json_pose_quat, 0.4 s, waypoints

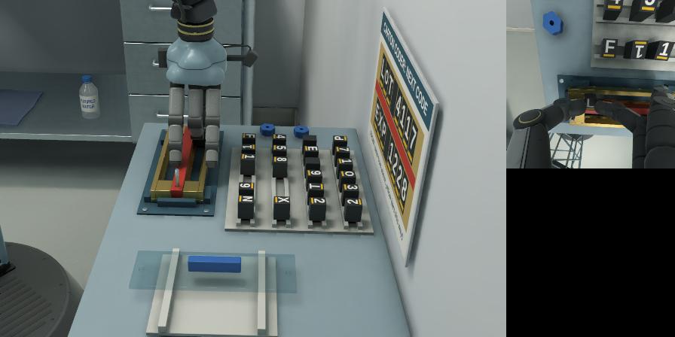R 588 274 43, -1 2 -100, 62 -78 -2, 12, tips 0 -19 158, 30 111 168, 0 17 160, -30 105 171. Base. Camera 1296 -446 572, -54 66 -52, 77 64 2
{"arm": {"position": [0.588, 0.274, 0.043], "rotation": [0.011, -0.944, -0.329, -0.001], "gripper": 0.012, "thumb": [0.000, -0.019, 0.158], "index": [0.030, 0.111, 0.168], "middle": [0.000, 0.017, 0.160], "ring": [-0.030, 0.105, 0.171]}, "base": [0.000, 0.000, 0.000]}

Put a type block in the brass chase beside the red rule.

{"arm": {"position": [0.588, 0.274, 0.044], "rotation": [0.014, -0.944, -0.329, 0.000], "thumb": [0.000, -0.020, 0.158], "index": [0.030, 0.112, 0.168], "ring": [-0.030, 0.104, 0.171]}}
